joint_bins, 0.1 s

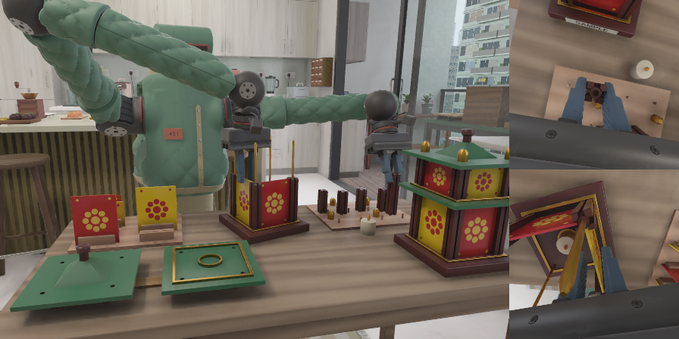R joints 123 15 -116 107 -62 68 65, 656 104 903, 0 0 -100, 24 -97 0, 20. L joints 120 82 -115 120 79 -70 -143, 692 500 884, 45 -2 -89, -5 -100 0, 21. Torso joints 460. Camera 1490 -108 1115, -94 26 -22, 27 96 1

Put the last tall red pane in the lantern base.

130 133 130 129 129 132 119 46 135 126 129 130 133 122 130 0 126
